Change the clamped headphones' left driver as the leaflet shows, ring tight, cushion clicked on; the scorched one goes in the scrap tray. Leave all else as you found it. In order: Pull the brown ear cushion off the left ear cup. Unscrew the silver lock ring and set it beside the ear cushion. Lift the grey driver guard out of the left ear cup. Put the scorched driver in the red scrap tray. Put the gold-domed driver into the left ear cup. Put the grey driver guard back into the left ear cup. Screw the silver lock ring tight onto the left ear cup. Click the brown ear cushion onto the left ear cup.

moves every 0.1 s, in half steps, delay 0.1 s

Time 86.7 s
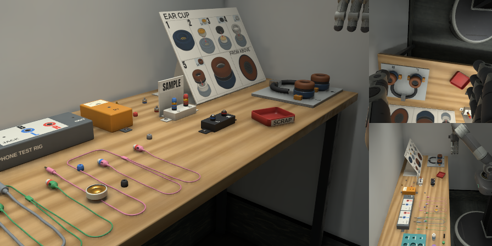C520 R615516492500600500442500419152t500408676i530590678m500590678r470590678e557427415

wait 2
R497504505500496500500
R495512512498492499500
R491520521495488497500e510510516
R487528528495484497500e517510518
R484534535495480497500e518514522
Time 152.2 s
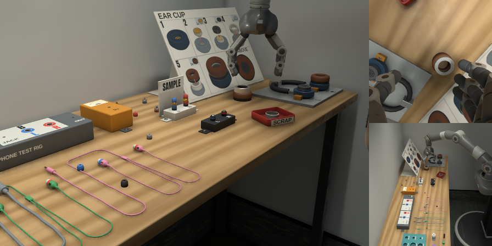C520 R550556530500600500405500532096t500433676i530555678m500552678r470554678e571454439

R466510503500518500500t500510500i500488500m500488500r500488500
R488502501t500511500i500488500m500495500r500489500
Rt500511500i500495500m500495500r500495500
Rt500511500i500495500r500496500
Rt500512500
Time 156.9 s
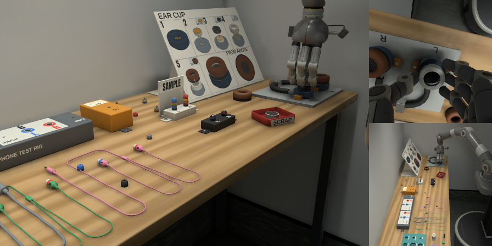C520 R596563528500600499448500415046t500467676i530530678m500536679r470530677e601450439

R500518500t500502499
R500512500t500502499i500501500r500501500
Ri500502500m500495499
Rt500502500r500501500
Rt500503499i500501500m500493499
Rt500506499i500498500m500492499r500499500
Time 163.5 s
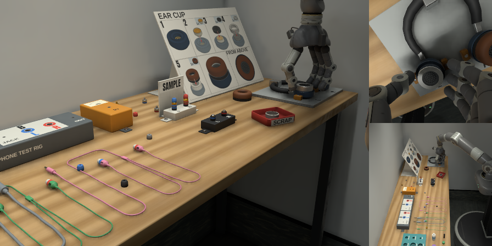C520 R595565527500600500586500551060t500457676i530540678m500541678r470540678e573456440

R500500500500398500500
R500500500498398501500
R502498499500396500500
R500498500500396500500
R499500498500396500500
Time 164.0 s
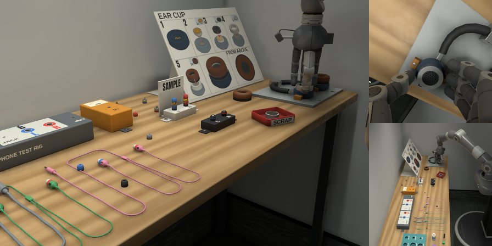C520 R595565527500600500492500600060t500457676i530540678m500541678r470540678e581452440

R500500500500396500500
R500500500500396500500
R500500500500396500500
R500500500500398500500
R500500500500398500500
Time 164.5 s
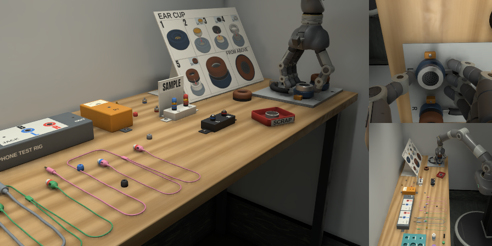C520 R595565527500600500416500555060t500457676i530540678m500541678r470540678e590450440

R500500500500396500500
R500500500500396500500
R499500498499396498500e518500499
R499500498499396498500
R500500500500396500500
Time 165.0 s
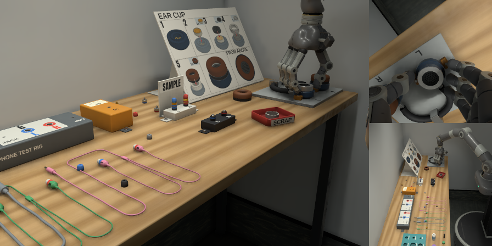C520 R595565527500600500414500448060t500457676i530540678m500541678r470540678e597450439

R502500499498408501500
R502500499500428500500
R498500501500452500500t500509499i500492500m500492500r500492500
R498500501500480500500t500513499i500488500m500488500r500488500
R500502500i500488500m500488500r500488500
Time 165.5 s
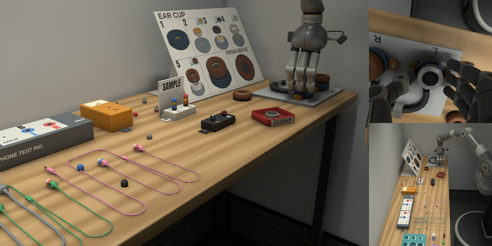C520 R595566527500600500449500414047t500464676i530532678m500534678r470532678e601451439

Rt500500501i500488500m500488500r500488500
Rt500498500i500495500m500500499r500495500
R500502500i500495500m500501499r500495500
R500504500500500500500i500495500r500495500
R500502500
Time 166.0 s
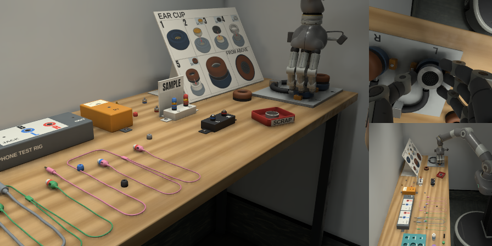C520 R595566527500600500448500414049t500462676i530522678m500535678r470522678e601451439

Ri500495500r500495500
Ri500500499r500495500
Rt500504499i500498499m500498500r500498499
Rt500512497i500494498m500494499r500495498
Rt500518495i500490497m500491498r500492496
Rt500514497i500492498m500493499r500493498
Ri500491498
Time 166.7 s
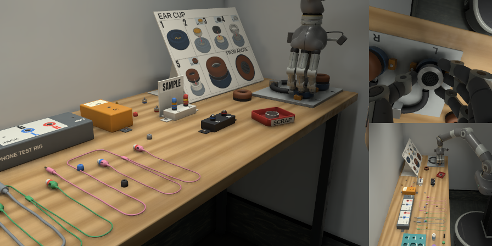C520 R595566527500600499448499414046t500464676i530522678m500533678r470520678e601452440

hold
Rt500514496i500490497r500492497
R500500500502514499500t500517495i500489496m500492498r500491496
R500500500502536499500t500518495m500491498r500490496
R500500500502562499500t500516496i500491497m500492498
R500500500502588499500t500518495i500491497m500491498r500488496
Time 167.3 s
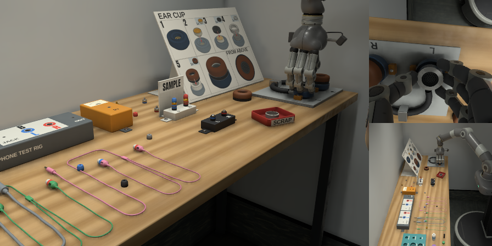C520 R595566527500600500427499432045t500464676i530519678m500533678r470522679e600451440

R500500500500602500500t500519494r500487495
R499500502499606498500r500485495
R497500505501606498500t500519495i500496499m500490498r500483494
R498500509503606497500i500502500r500479493
R500500506501606498500t500517495i500499499m500491498r500481494
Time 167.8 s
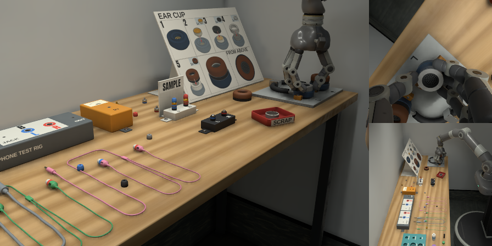C520 R595566527499600500406499535045t500465675i530513676m500533678r470524679e592450440

R501500504499604498500
R503500503499604498500
R501500502499606498500t500518495m500490498r500485494
R502500501498606499500
R502500501498606499500
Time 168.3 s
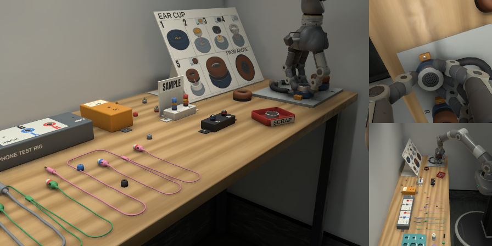C520 R595566527499600500480499598045t500465675i530512675m500533678r470523679e584451440

R502500499498606499500
R502500499498604499500
R502500499498604501500
R503500497498606501500
R503500497498606501500
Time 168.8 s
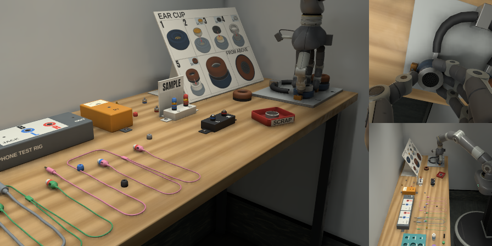C520 R595566528500600501573500569045t500465676i530512675m500534678r470523679e575454440

R503500497498604501500e465520501
R501500498498604501500
R501500498500606500500
R501500496501606502500
R501500496501606502500
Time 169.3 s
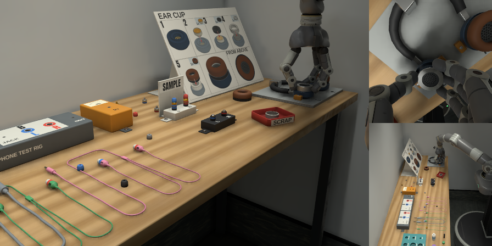C520 R595566528501600500599499484045t500465676i530512675m500534678r470523679e566460440

R501500496499606502500
R499500496501606502500
R499500496501604502500
R499500496501604502500
R497500497501606502500
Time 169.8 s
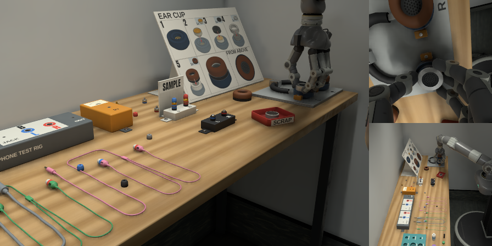C520 R596566527500600499539499408045t500465676i530512675m500534678r470523678e560467440

R497500497502606499500
R498500499502604499500
R498500499502604499500
R498500499502596499500
R499500498502576499500i500500501r500483494
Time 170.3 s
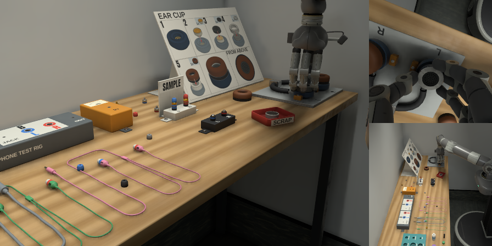C520 R596566527500600500439500421045t500465676i530510674m500534678r470523679e555474440

R498500499502550499500
Ri500504502m500489498e489512499
R496500501500506500500
Ri500507503r500482493
hold
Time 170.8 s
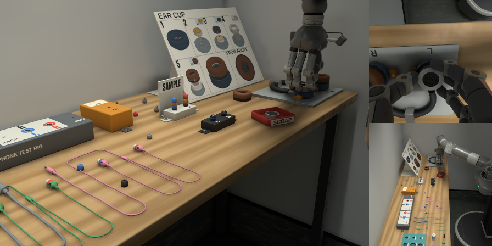C520 R596566527499600500428499430045t500466675i530508674m500534678r470524679e554476440

Rt500509498i500503501m500494499r500491497
Rt500499500i500499500m500499500r500499500
R496498501t500498500i500501500m500501500r500502500
Rt500497500i500503500m500503500r500503500
Rt500497500i500505501m500504500r500504500
Rt500492500i500515502m500508500r500512500
R494488500i500518503r500513499
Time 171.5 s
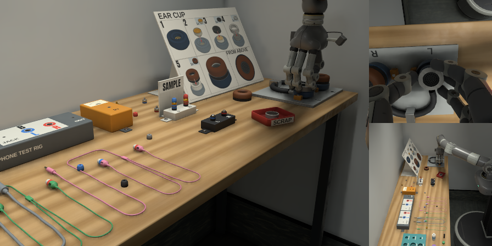C520 R596565527500600500427500431055t500461676i530511674m500539678r470529679e554476440

R494466500t500486500i500542503m500513500r500518499
R478456502499490498500t500490500i500532502m500508500
R445462504500476500500t500495500i500520501m500504500
R417478505500460500500i500504501m500498500
R405490506500450500500
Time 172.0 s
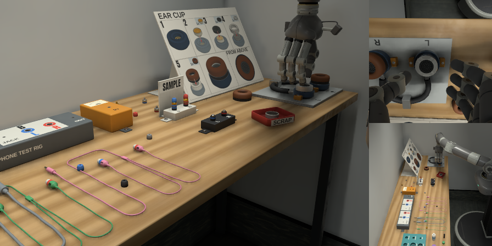C520 R587557528500600500437500422076t500450676i530548678m500549678r470546678e549470437

R403498507499446498500i500499500
R403500507500444500500
R403500507500446500500
R405498508500452500500
R419502507500464500500
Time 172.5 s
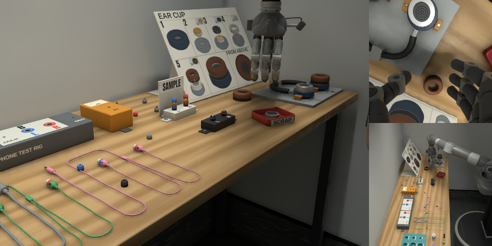C520 R560556530500600500484500401074t500450676i530547678m500547678r470547678e543470433

R439508504500478500500
R463508501501490502500
R486504502
hold
hold
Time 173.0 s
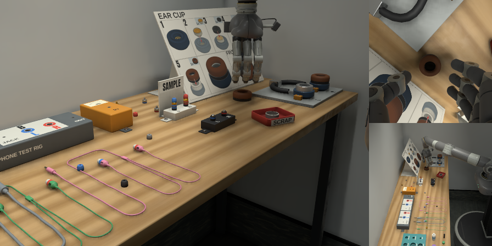C520 R548558531500600500499500400074t500450676i530547678m500547678r470547678e542472433

hold
R500520500
R500542500
R500554500
R500552500
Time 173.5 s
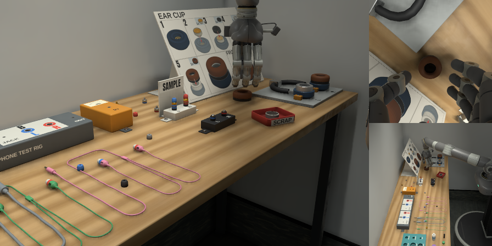C520 R548564531500600500499500400074t500450676i530547678m500547678r470547678e542476434

R499544498500500500500
R500530500
R500516500
hold
hold
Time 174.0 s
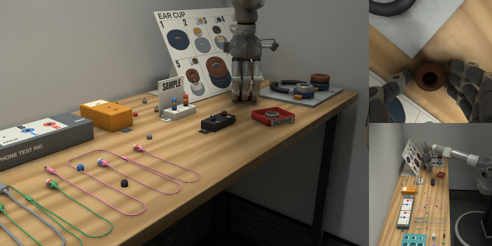C520 R548573531500600500499500400074t500450676i530547678m500547678r470547678e542480435

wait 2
Rt500508500i500492500m500492500r500492500
R500500500t500512500i500488500m500488500r500488500
Rt500512500i500488500m500488500r500488500
Rt500505500i500495500m500494500r500495500
R500502500t500499500i500495500m500499499r500495500
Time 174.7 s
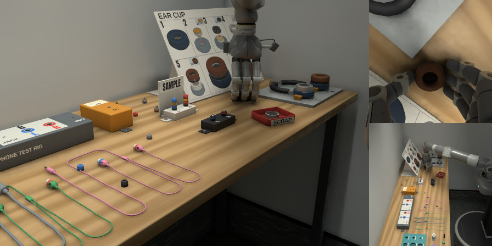C520 R548573531500600500499500400055t500460676i530535678m500538679r470536678e542480435

Ri500495500r500495500
Rr500495500
Ri500495500r500495500
Ri500495500r500495500
Ri500495500r500495500
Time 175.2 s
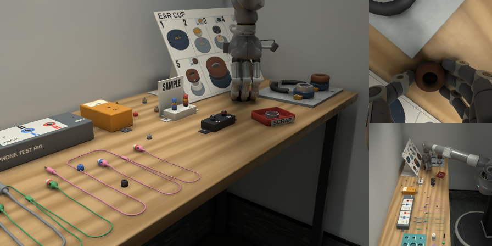C520 R548573531500600500499500400057t500458676i530529678m500538678r470529678e542480435

Ri500495500r500495500
Ri500495500r500495500
Ri500495500r500495500
Ri500495500r500494500
Ri500499500r500499500
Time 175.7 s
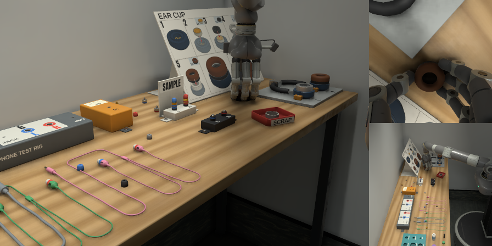C520 R548573531500600500499500400057t500457676i530522678m500538678r470522679e542480435

R498498501t500505499i500499499m500499500r500499499
R500486500t500510499i500498499m500496500r500498499
R500470500t500512498i500496498m500495499r500495498
R502452499i500495498
R510442497t500511498i500493498m500493499r500493498e499474496
R537442499496500499500
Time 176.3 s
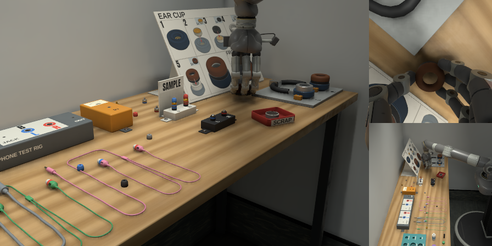C520 R548565531500600500499500400053t500461676i530522677m500536678r470522678e542475434

R565450497494500500500i500494499
R589470499494500500500
R599490499492500500500
R598502497490500501500
R601502498490500501500
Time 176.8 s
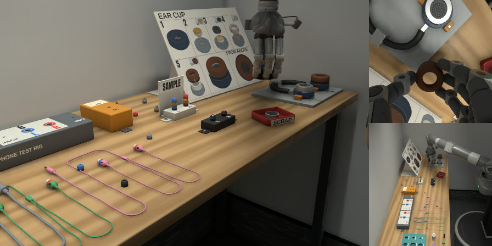C520 R572556530500600493499493400050t500461676i530521678m500534678r470520678e553471439

R598500497492500500500
R592500496494500500500
R574506497t500511498i500494499r500494499
R551508499498500501500
R525506500
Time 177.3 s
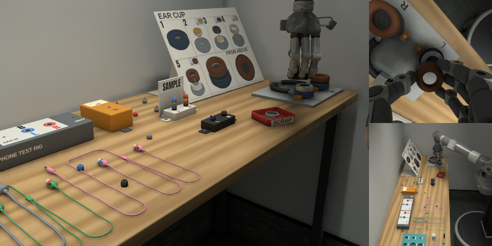C520 R593557529500599489499489401049t500462676i530520678m500534678r470520678e567473444

hold
hold
hold
R499504496
R499510496
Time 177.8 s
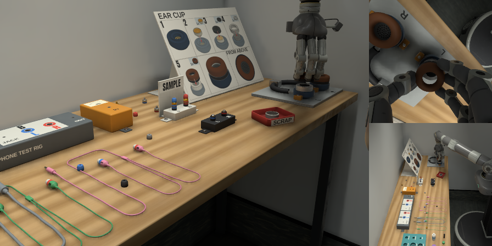C520 R595558529500599488499488401051t500461676i530521678m500535678r470520678e567473444

R499514496
R499516498m500493499
R499512496
R500506492
R501504489
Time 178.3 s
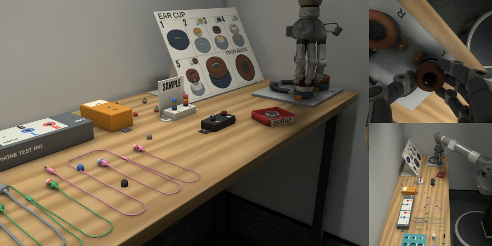C520 R595561528500599488499488401053t500460676i530521678m500536678r470521679e565473444

R499504490
R500504492
R498506492
R498510494504500499500
R499514496510500499500
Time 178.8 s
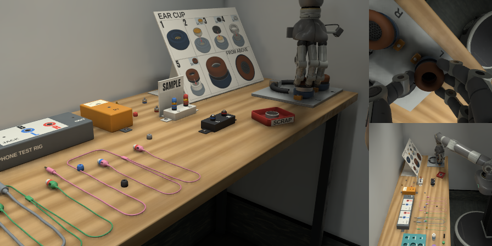C520 R595562527500600491500491400054t500459676i530520678m500535678r470520679e563472443

R499510498515502500500
R499506498515502500500
R500504500508500500500
hold
hold
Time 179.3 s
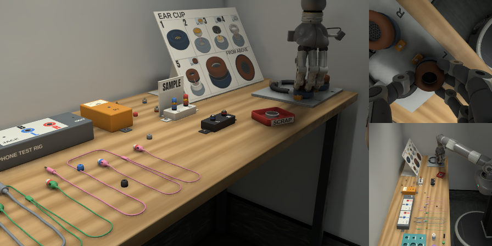C520 R595564527500600500499500400054t500459676i530521678m500536678r470520679e557468440

R500504500t500516496i500493497m500491498r500493497
R500506500t500524494i500489496m500487497r500489496
R500508500t500526493i500488496m500486497r500488496
R500512500
R499520498
R499528498
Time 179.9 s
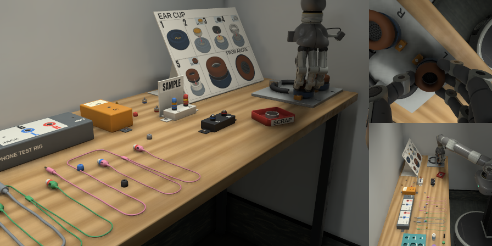C520 R595564527500600501499501400053t500460676i530521678m500536678r470520678e557468440

Rr500487495
hold
R500514500
R500502500
R500496500
R500494500
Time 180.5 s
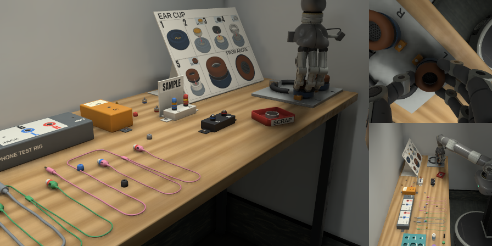C520 R595564527500600500499500400053t500460676i530521678m500536678r470520678e557468440

R500494500
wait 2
R500496500t500513497i500493498m500493499r500493498
R500498500t500499500i500499500m500499500r500499500
Rt500498500i500501500m500501500r500501500
Rt500497500i500503500m500503500r500503500
Rt500497500i500504500m500504500r500504500
R499496498t500493500i500512500m500508500r500512500
R499482498t500488500i500522499m500512500r500521499e495496497
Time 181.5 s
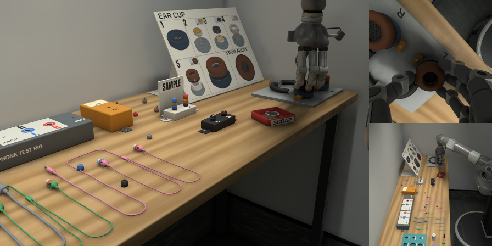C520 R595564527500600500499500400060t500457676i530525679m500540678r470525679e557468440

R500462500t500499500i500516499m500501500r500515499
R500442500t500494500i500515499m500505500r500515499
R500428500t500488500i500515500m500511500r500516500
R499420498t500490500m500510500
R500418500t500495500
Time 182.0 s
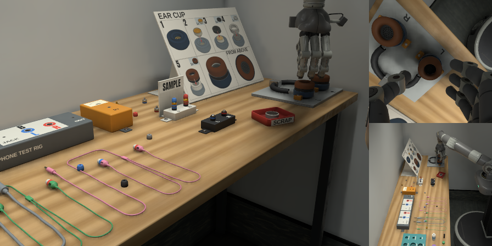C520 R595547527500600500499500400089t500443676i530552678m500555679r470552678e558460437

R500432500
R500452500
R498476501
hold
hold
